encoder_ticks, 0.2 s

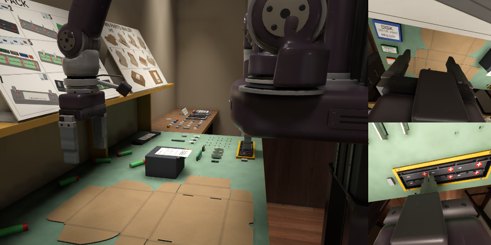R joints 79 76 -12 114 -10 1 -70, 125 -539 31, 0 -1 -100, 1 -100 1, 1. L joints -5 32 21 101 0 26 5, 442 156 199, 0 0 -100, 0 -100 0, 94. Torso joints 806. Base. Camera 95 670 384, 24 -95 -21, -97 -25 1
2952,2914,1913,3350,1933,2056,1250,1,1995,2415,2288,3194,2049,2345,2100,94,806,0,0,2048

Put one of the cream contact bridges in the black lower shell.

2953,2919,1912,3347,1966,2055,1215,0,1995,2415,2288,3194,2049,2345,2100,94,806,0,0,2048
